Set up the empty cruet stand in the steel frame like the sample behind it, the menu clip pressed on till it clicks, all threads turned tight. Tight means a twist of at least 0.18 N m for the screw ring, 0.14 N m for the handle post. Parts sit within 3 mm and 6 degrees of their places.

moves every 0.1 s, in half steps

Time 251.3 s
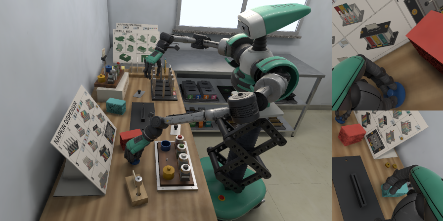C532 R489627544499600499430499429051t515513624i524580625m506580625r490540566l478539559e560597625 L477681428500600499597500526008t515467625i524445627m506443626r490460566l479461560e574596412

Lt500497499i499504498m500501499
Lt500490498i499505499m500501499r500500499l500500499
Lt501485496i499507498m500503498r500500497l500500497
Lt501484495i498508497m500506497l501500497
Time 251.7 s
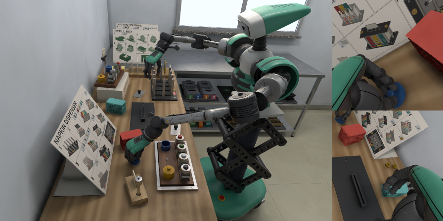C532 R489627544499600499430499429051t515513624i524580625m506580625r490540566l478539559e560597625 L477681428500600499597500526005t515466625i524446626m506444626r490460565l479461559e574596412

L500498500i498508497r500500497
L502484502r500500497l501499497
L507468505500502500500
L531454518500506502500t502488496i498507497r500500497l500500498
